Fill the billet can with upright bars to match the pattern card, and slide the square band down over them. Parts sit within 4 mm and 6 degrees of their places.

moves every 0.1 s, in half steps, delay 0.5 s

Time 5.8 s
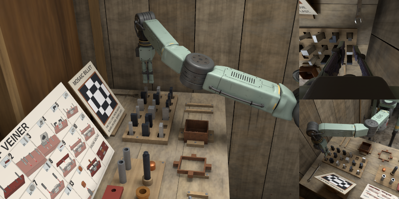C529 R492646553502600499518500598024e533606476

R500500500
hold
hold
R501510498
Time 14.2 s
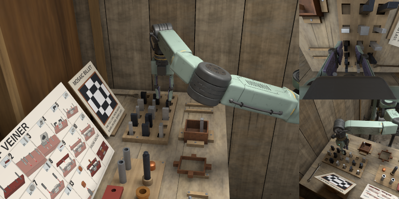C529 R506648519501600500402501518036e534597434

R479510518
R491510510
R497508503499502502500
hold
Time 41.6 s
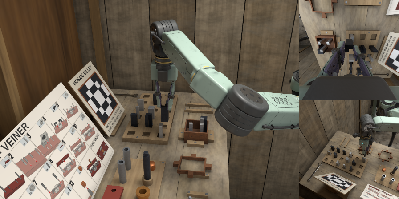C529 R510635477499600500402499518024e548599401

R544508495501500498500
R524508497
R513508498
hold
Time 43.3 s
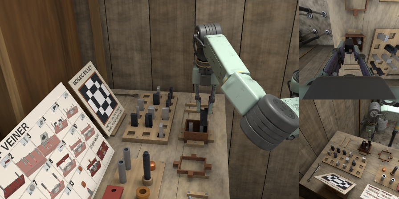C529 R540637473500600500402500519024e560599387

R500542500
R500544500
R500542500
R500530500
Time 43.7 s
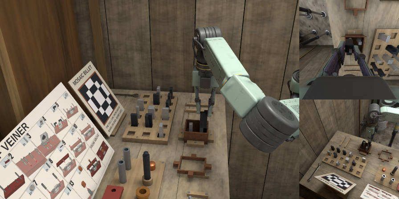C529 R540640473500600500402500520024e560600387

R500514500
R500504500
hold
hold
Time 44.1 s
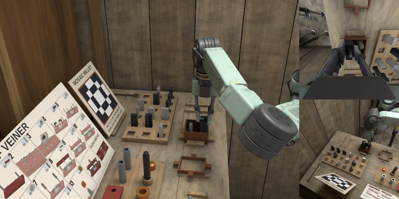C529 R540649473500600500402500520024e559604386

R500500500500500500510
R500500500500500500507
hold
hold
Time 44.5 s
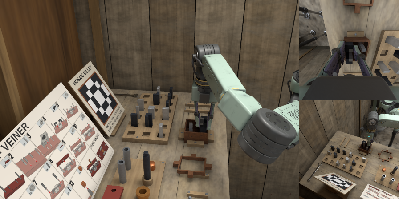C529 R540653473500600500402500520024e559606385

R500498500
R500488500
R496476501500500500493
R470474503
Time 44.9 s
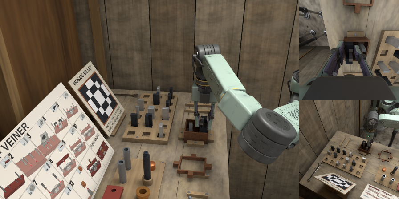C529 R540653473500600500402500520031e559606386

R439480505
R411488509
R394494510
R391500511500498500500
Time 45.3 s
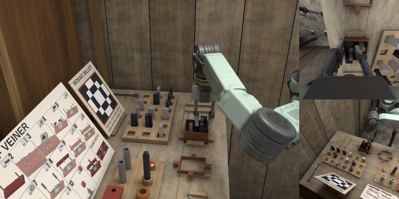C529 R540652473500600500402500520030e559606386

R395504512
R415508508
R442510504
R468510502
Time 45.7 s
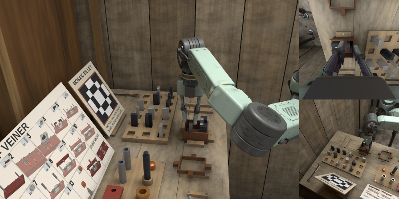C529 R526648475500600500402500520024e555605390

R484510503
hold
hold
hold
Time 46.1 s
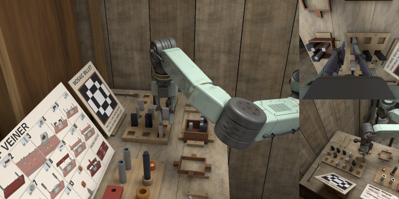C529 R507649477501600500402501519024e548606398

R500502500
hold
hold
hold
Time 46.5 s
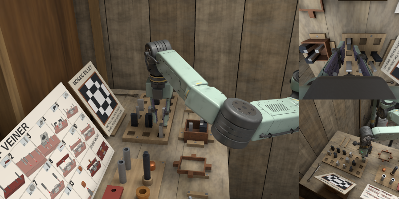C529 R503650477500600500402500519024e546607400

R500508500
R501518503500502500495
R499518502
R500512500
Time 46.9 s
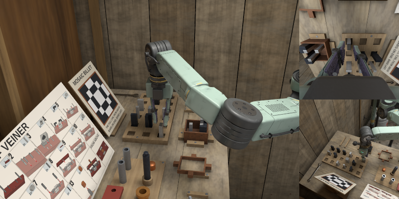C529 R503650477500600500402500519024e546607399

hold
R500502500
R500502500500500500481
hold
R500500500
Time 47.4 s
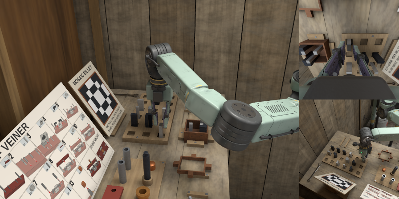C529 R503653478500600500402500520019e546608399

hold
hold
hold
R500496500
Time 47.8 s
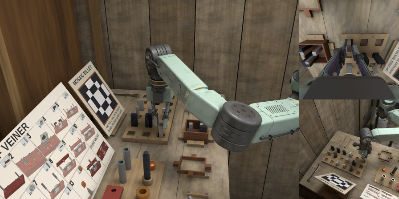C529 R503654478500600500402500520016e546608399

R500486500
R500470500
R502448501
R506434500
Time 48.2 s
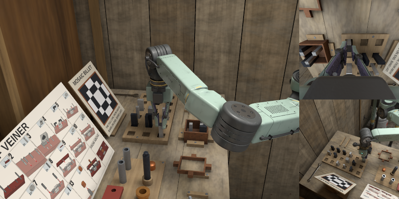C529 R503654477500600500402500520012e546609399

R521432500
R535442501
R554462501
R573476503
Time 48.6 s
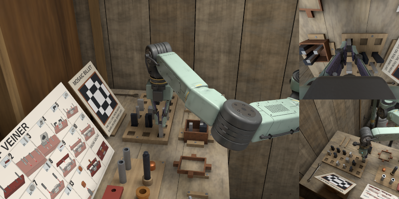C529 R503651477500600500402500520011e546607399

R589490506
R601496506
R606500505
R596502504499498497500
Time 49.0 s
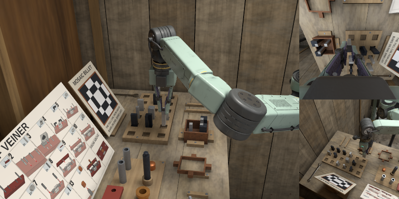C529 R508638478500600500402500520011e548600400

R573506503
R550510502
R527510502
R512508502
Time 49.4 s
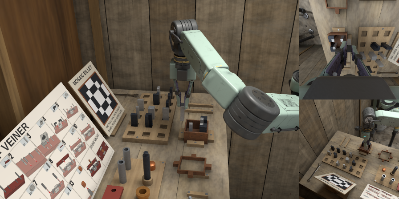C529 R526635478499600500402499520011e553597395

R506506500
hold
R500500500
hold
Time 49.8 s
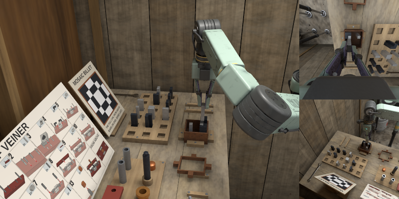C529 R541636478500600499402500519011e557596392

hold
hold
R499502502
R499504502
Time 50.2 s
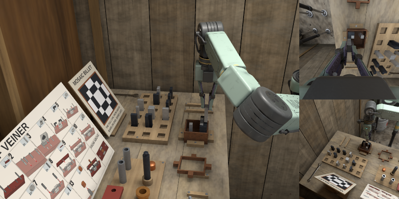C529 R543637478500600500402500519011e557596392

R499508502502500501500
R499512502
R500520500
R500528500
R500536500
R500540500
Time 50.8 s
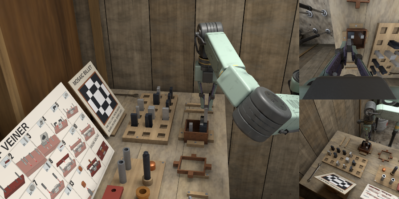C529 R543638479500600500402500519011e557596392

R500544500
R500542500
R502530501
R500516500
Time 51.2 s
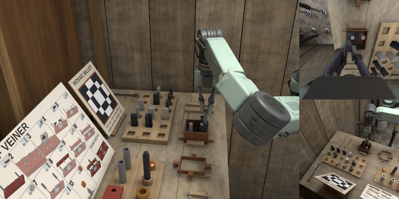C529 R543643479500600500402500519011e557599391

R500506500
hold
hold
R500500500500500500510
